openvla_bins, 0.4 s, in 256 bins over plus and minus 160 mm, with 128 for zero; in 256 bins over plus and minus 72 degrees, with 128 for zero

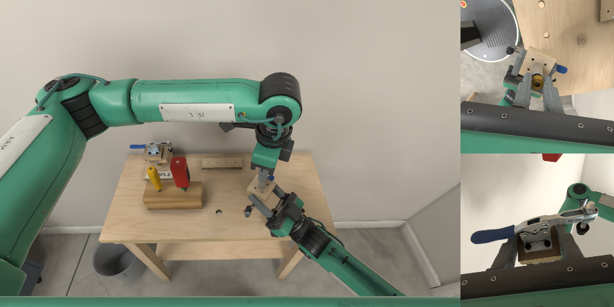R 79 95 599, -71 -70 -8, -56 63 -53, 56. L 81 45 538, 0 64 77, 36 -72 60, 17. Base. Head 0 50. Camera 733, 0 -64 -77

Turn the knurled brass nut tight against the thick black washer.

128 128 128 128 128 128 106 127 128 128 128 141 143 1 128 128 128 128 128
